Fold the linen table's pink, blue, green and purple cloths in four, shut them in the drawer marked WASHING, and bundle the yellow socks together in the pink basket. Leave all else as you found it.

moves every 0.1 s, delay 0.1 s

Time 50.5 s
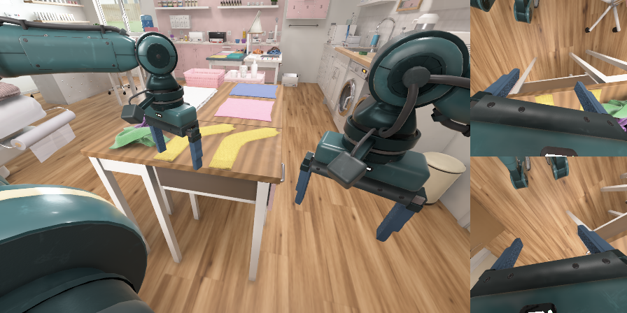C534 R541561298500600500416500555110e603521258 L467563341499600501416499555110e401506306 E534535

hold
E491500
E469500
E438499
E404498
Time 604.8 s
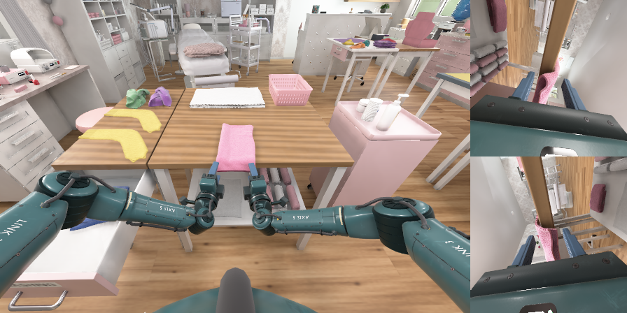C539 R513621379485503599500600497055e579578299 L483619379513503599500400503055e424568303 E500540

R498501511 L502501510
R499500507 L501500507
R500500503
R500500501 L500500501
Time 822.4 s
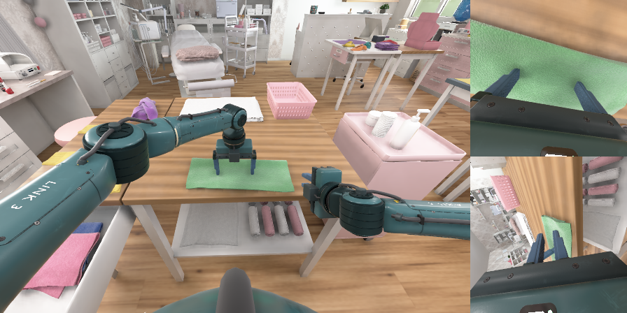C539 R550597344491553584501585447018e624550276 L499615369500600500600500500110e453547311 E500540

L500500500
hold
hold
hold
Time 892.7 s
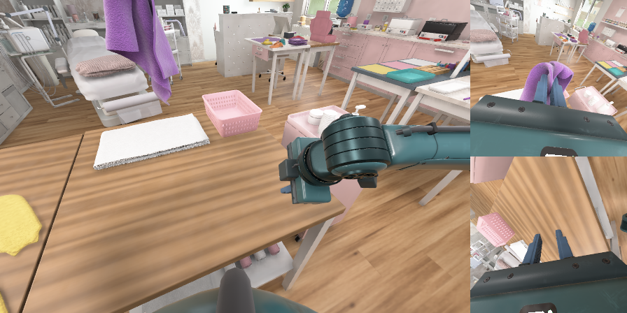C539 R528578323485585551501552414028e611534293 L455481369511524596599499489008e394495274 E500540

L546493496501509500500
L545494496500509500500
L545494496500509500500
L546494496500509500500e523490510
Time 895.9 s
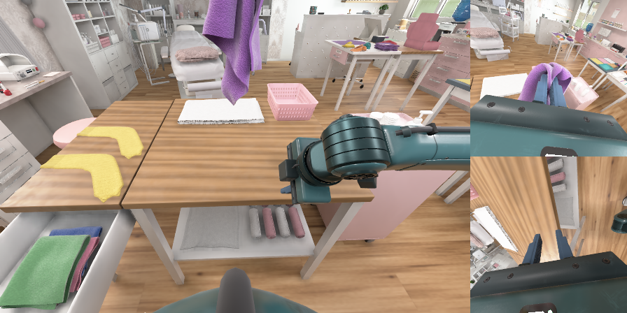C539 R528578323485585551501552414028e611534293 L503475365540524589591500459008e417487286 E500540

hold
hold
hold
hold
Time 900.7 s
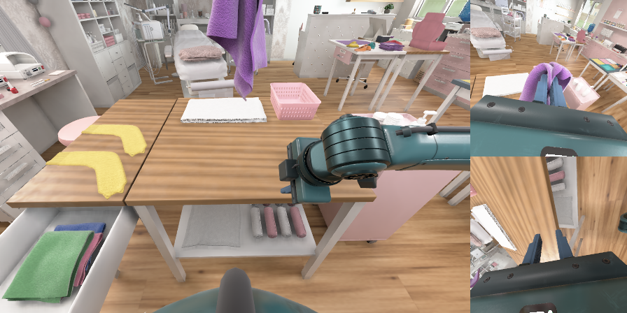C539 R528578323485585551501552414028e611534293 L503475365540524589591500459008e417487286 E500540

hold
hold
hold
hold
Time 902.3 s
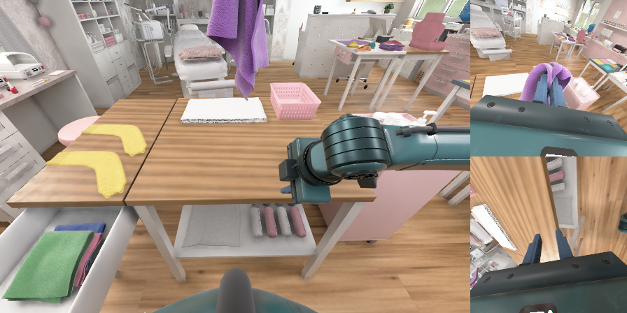C539 R528578323485585551501552414028e611534293 L503475365540524589591500459008e417487286 E500540

hold
hold
hold
hold
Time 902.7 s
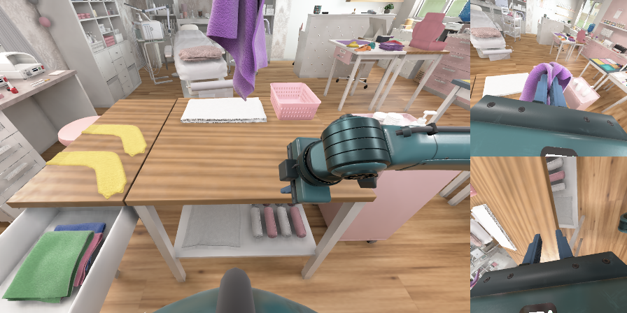C539 R528578323485585551501552414028e611534293 L503475365540524589591500459008e417487286 E500540

hold
hold
hold
hold
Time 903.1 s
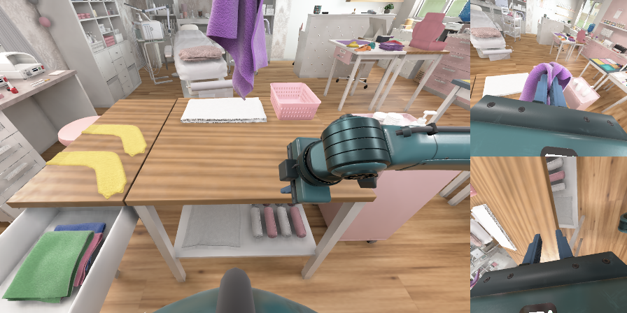C539 R528578323485585551501552414028e611534293 L503475365540524589591500459008e417487286 E500540

hold
hold
hold
hold
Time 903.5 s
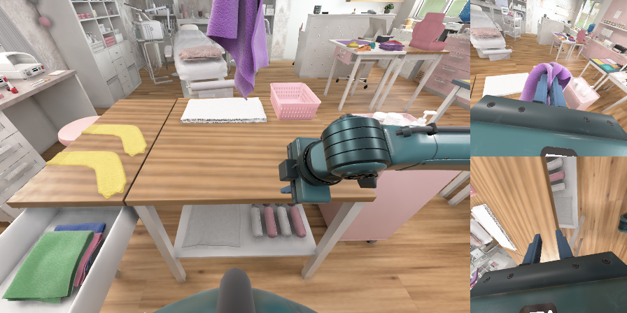C539 R528578323485585551501552414028e611534293 L503475365540524589591500459008e417487286 E500540

hold
hold
hold
hold
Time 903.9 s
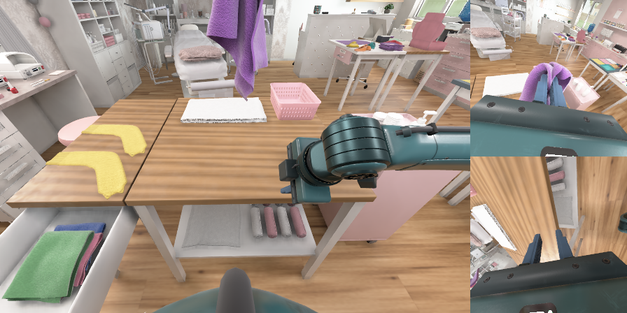C539 R528578323485585551501552414028e611534293 L503475365540524589591500459008e417487286 E500540

hold
hold
hold
hold
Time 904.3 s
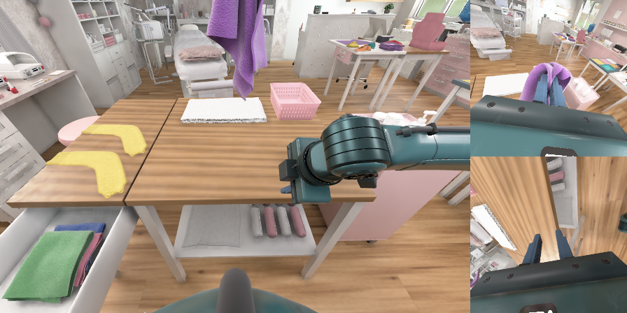C539 R528578323485585551501552414028e611534293 L503475365540524589591500459008e417487286 E500540

hold
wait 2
R498497504502501503508 L500500501500499500500
R497493509504502505500 L500500502500497500500
R495490514507503508500 L501500503500496500500
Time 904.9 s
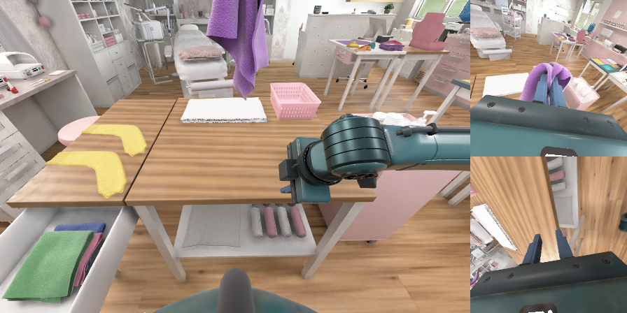C539 R527578324484583553499553415035e612534292 L503475366539524589592500460008e418487286 E500540

R494488518509504510500 L501500504500495500500
R493487519509505511500 L501500504500495500500
R493486518509505512500 L501500504500495500500
R493486517510505512500 L500500504500494500500
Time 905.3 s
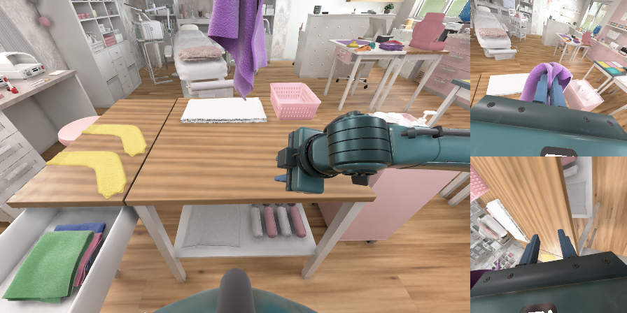C539 R524572332476574563485561423036e613537291 L504475367533524591594500466008e421485286 E500540

R494486517510504511500 L501500504500494500500
R495486516509504511500 L501500503500495500500
R496486515509505511500 L501500503500495500500
R496485514510505511500 L501500503500495500500
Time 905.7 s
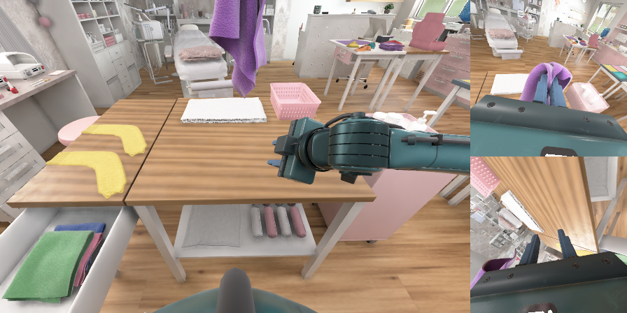C539 R522566339469560574469567433036e614540290 L504475369526524594596500473008e425484286 E500540

R496485513510504512500 L501500503500495500500
R497486511508504512500 L500500503500495500500
R498486510507504512500 L500500502500496500500
R498485510507503513500 L500500502500496500500
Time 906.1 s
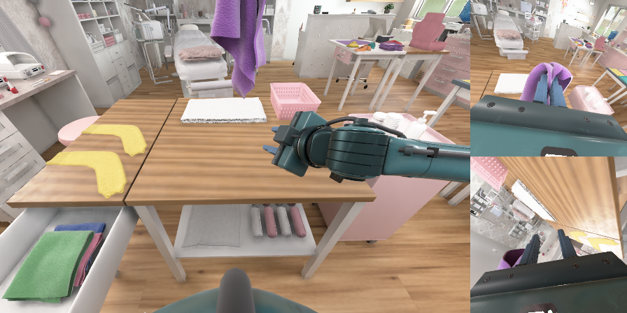C539 R520560344465544583453568444036e614543290 L504475370519524595598500480008e429483286 E500540

R498485510506503514500 L501500503500497500500
R498486510505503514500e502506498 L501500503500497500500
R498485510505503514500 L500500502500497500500
R498486509505503514500 L500500502500497500500
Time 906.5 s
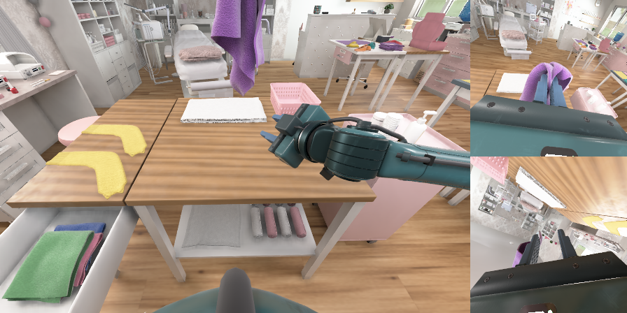C539 R519554348461530587437561451036e615547289 L504475371515524596599500485008e431482287 E500540

R498485508505503514500 L501500502500497500500
R499485509505503514500 L501501502500497500500
R499485508506502514500 L500500502500497500500
R499485507506502514500 L500500502500497500500
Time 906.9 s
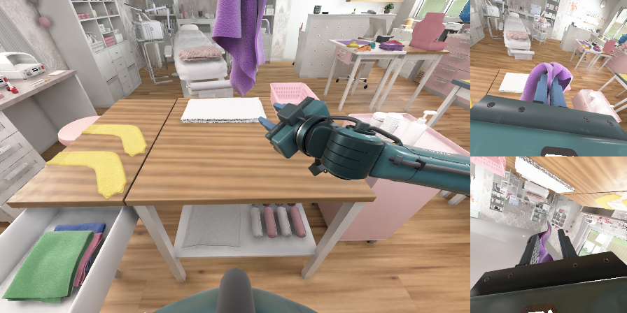C539 R519547352460515591423549458036e614551289 L505475372511524596599500489008e434482287 E500540

R499485508505503514500 L501500502500497500500
R498485508505503514500 L501500502501497500500
R499485507505503514500 L500500502501497500500
R499484505505503514500e493510504 L500500501500497500500
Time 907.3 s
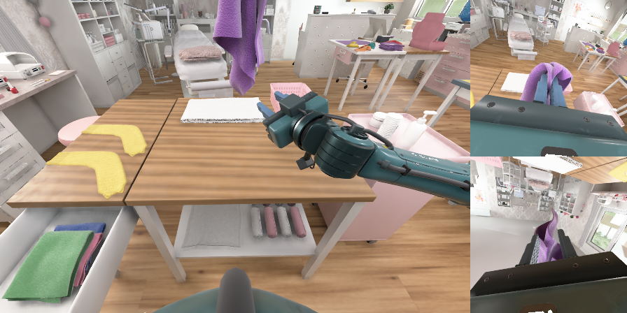C539 R518541355462500593413534465036e611557290 L505475373507524597600500493008e436482287 E500540

R499484505506503514500e491509505 L501499501500497500500
R499484505506503514500 L501500501500497500500
R500485504505503514500 L500500502500497500500
R500485503505503514500 L500500501500497500500
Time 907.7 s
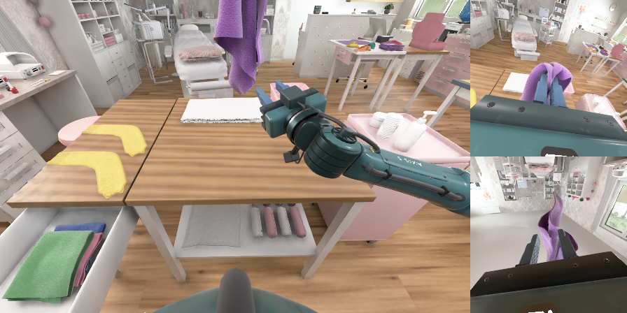C539 R518534357468486594406517470036e607561292 L505475373503524597600500497008e439481287 E500540

R499484503505503513500 L500500501500497500500
R499488502504502511500 L500500501500497500500
R500491501503501508500
hold
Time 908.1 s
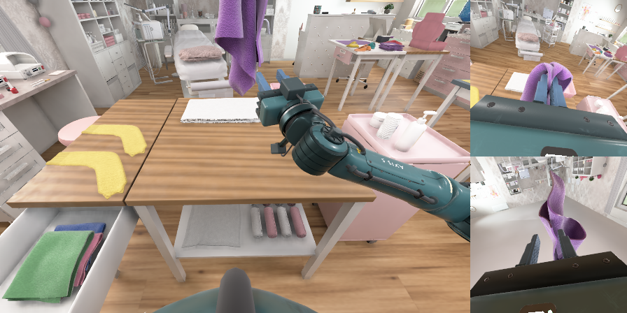C539 R518528359475476594403502474036e602566294 L505475374499524597600500501008e441481287 E500540

hold
hold
hold
hold
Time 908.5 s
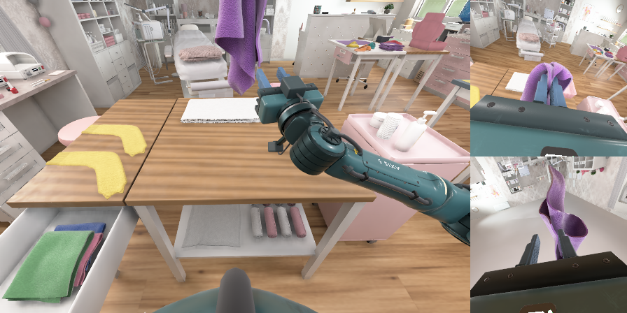C539 R518527359475474593403500474036e602566294 L505475374499524597600500501008e441481287 E500540

hold
L500500501
hold
hold
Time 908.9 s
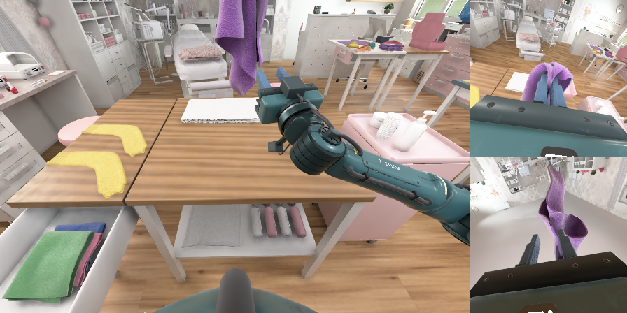C539 R518527359475474593403500474036e602566294 L505475374499524597600500501008e441481287 E500540

hold
hold
hold
hold
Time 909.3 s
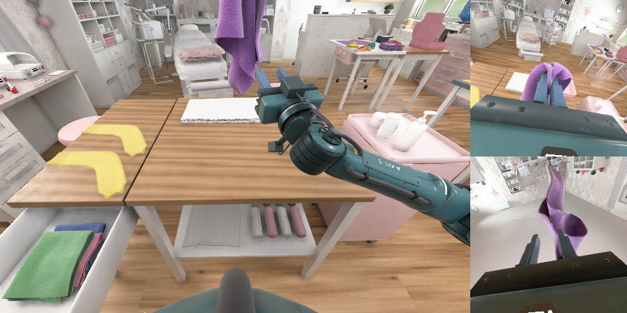C539 R518527359475474593403500474036e602566294 L505475374499524597600500501008e441481287 E500540

hold
hold
hold
hold
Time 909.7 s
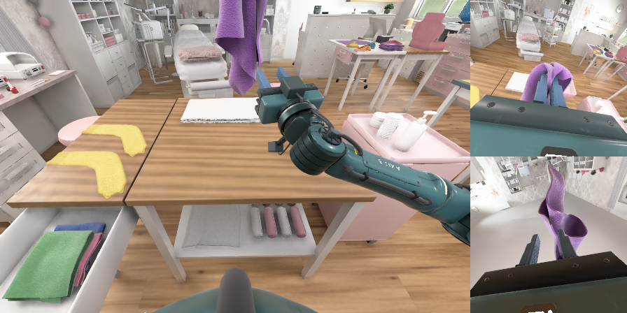C539 R518527359475474593403500474036e602566294 L505475374499524597600500501008e441481287 E500540

hold
hold
hold
hold
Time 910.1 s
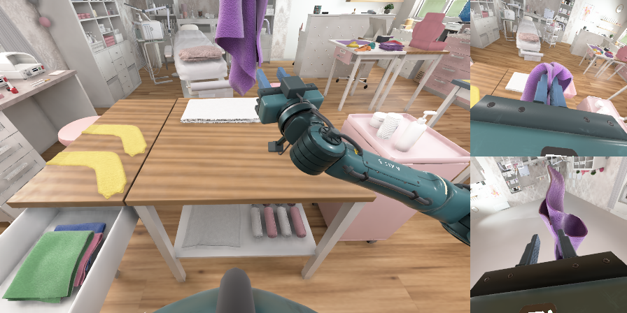C539 R518527359475474593403500474036e602566294 L505475374499524597600500501008e441481287 E500540

hold
hold
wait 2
R498499503500500500490
R496499506
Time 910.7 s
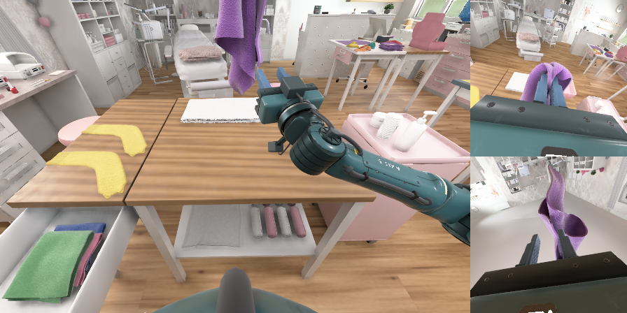C539 R518527359475474593403500474036e601566294 L505475374499524597600500501008e441481287 E500540

R495500509
R495501511
R494500512
R495499512e493496506
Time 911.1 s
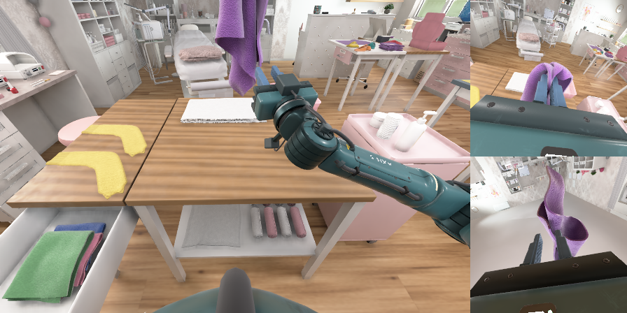C539 R516527363475474593403500474026e598566296 L505475374499524597600500501008e441481287 E500540

R496499512e494497505
R496499512e494497505
R497498512e494497505
R497497512e493496505
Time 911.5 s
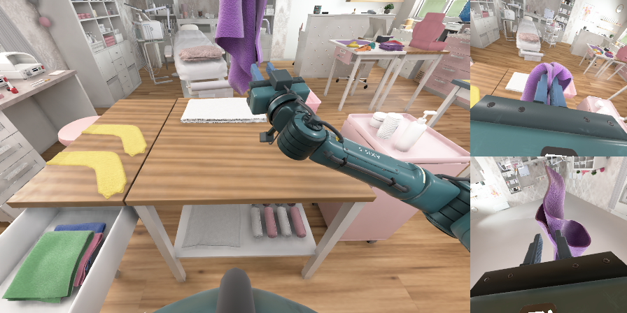C539 R513527368475474593403500475026e596565298 L505475374499524597600500501008e441481287 E500540

R498497509
R499497506
R499499503
hold
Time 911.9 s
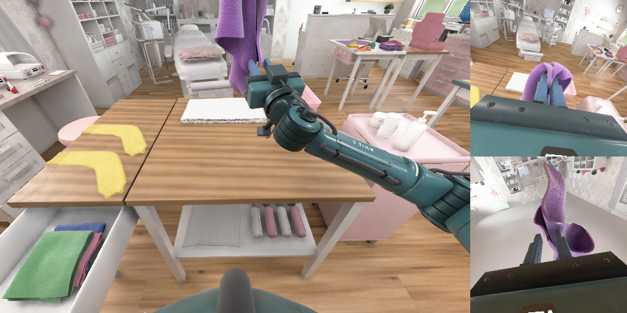C539 R513526372475474593403500474026e595564299 L505475374499524597600500501008e441481287 E500540

R500500500
hold
hold
hold
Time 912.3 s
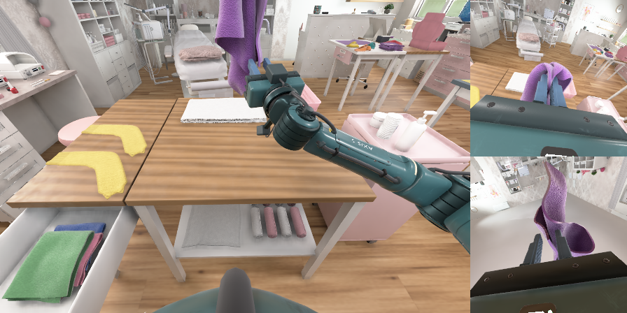C539 R513526372475474593403500474026e595564299 L505475374499524597600500501008e441481287 E500540

R500500500500500500474
hold
hold
hold
hold
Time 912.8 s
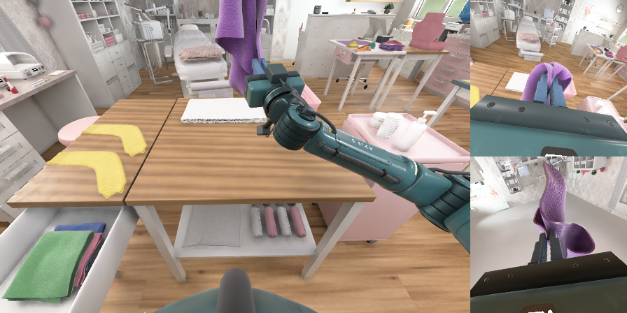C539 R513526372475474593403500474003e595564299 L505475374499524597600500501008e441481287 E500540

hold
hold
hold
hold
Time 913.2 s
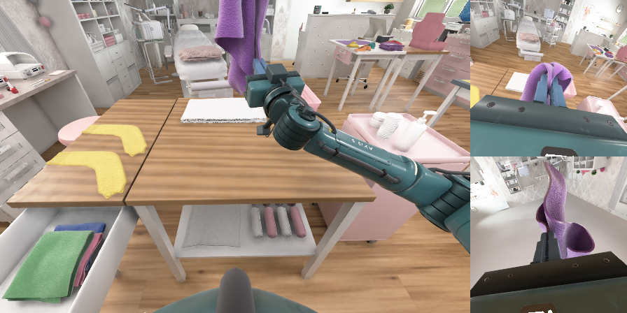C539 R512526372475474593403500474003e595564299 L505475374499524597600500501008e441481287 E500540

hold
hold
hold
hold
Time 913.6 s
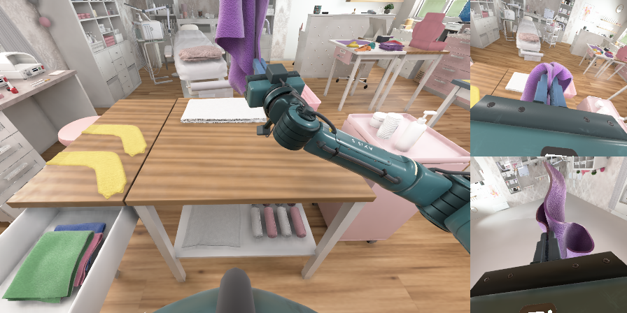C539 R513526372475474593403500474003e595564299 L505475374499524597600500501008e441481287 E500540

hold
hold
hold
hold
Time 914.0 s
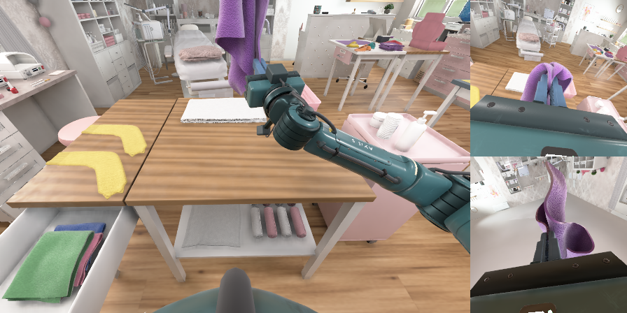C539 R513526372475474593403500474003e595564299 L505475374499524597600500501008e441481287 E500540

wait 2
R502501500500500497500 L497502499499499498500
R503502499499500494500 L494504499499499495500
R504503498498500490500 L491507499498499491500
R505505498497500487500 L489509499497499489500
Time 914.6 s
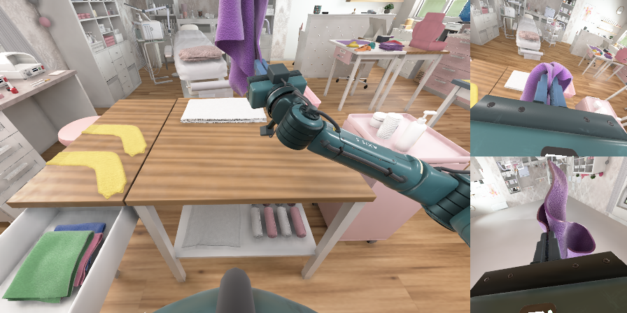C539 R514526371473478594404508474003e597562299 L503477373500526597600492502008e438482287 E500540

R506505499497500486500 L489510499497499488500
R506504498498500486500 L490510498497500488500e482503500
R505503498498500485500 L489510498497500488500
R505503498497500485500e512480497 L489510498497499488500
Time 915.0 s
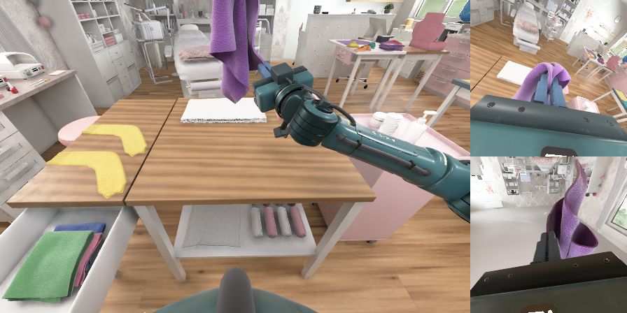C539 R516528371469486594407527474003e603556297 L498481373505529596597475503008e430484288 E500540

R505503497497500486500e511479497 L490511498497499488500
R506502497497500486500 L490511497497499488500
R505502498497500486500 L489511497497499488500
R504502498497500486500 L490511497497499488500
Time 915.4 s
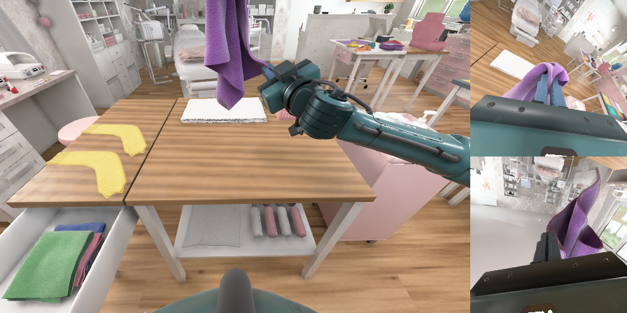C539 R518529370468497595415545472003e607547296 L494486372509532594591459505007e423487288 E500540

R505502497497500486500 L491512498497500488500
R505502497497499486500 L491512497497500488500
R504501497497499486500 L491512497497499488500
R504500497498500486500 L491513497496499488500
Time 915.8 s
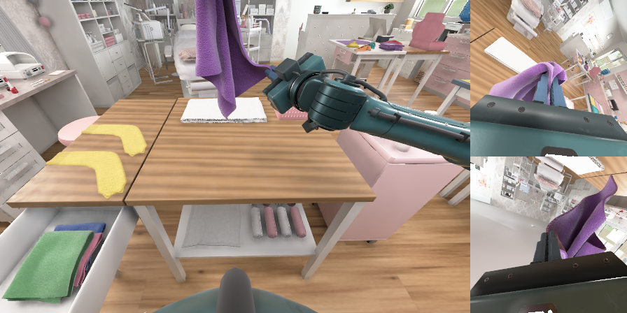C539 R520530368467507594427561470003e609541295 L490491370514533593582443508007e416491289 E500540

R505500497498500487500 L491513497496499488500
R504500497497499487500 L491513497496499487500
R504500497497497488500 L492513497495498487500e487508498
R504499497498496490500e507486493 L492513496494497488500
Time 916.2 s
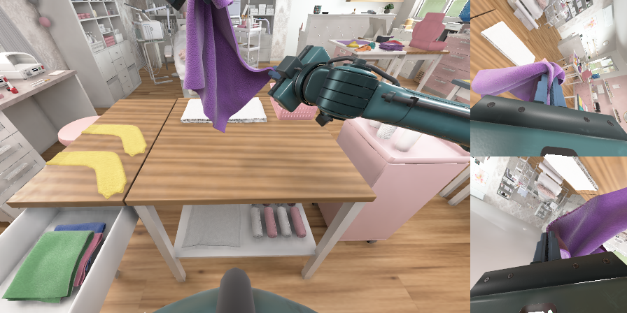C539 R522530367468516593440573467003e610535293 L486497369519536591570429513007e409495289 E500540

R504499497498496490500 L492514496494497488500
R503498497498496490500 L493515496494497487500
R503499497498496490500 L492514496494497487500
R504499496498496491500 L493514495493497488500
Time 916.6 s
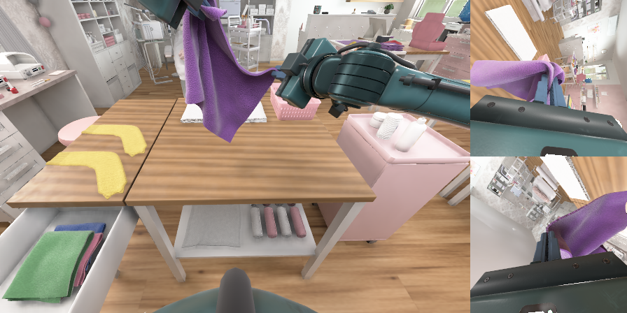C539 R523530366465523591453580462003e613531291 L483503367523539589555419522007e404499288 E500540

R504498496498496490500 L493515495493497488500
R504497496498496490500 L493515495494497488500
R503497496498496490500 L493516495494497487500
R503497496498496490500 L493515494494497487500
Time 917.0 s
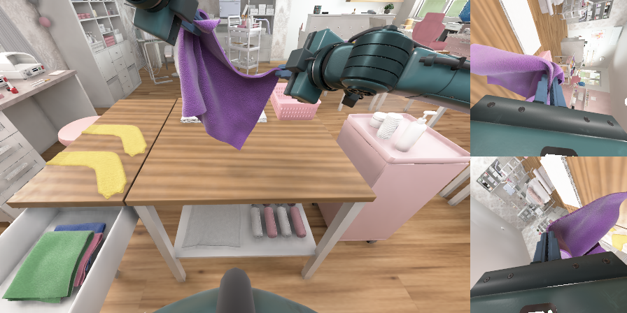C539 R525529364464531588468584457003e614527289 L480510365527543586538413532007e399504288 E500540

R503497496497496490500 L493516494493497488500
R503496496497496490500 L494517494493497488500
R503496496498496490500 L494517494494496487500
R503496496498496490500 L494517494494497487500
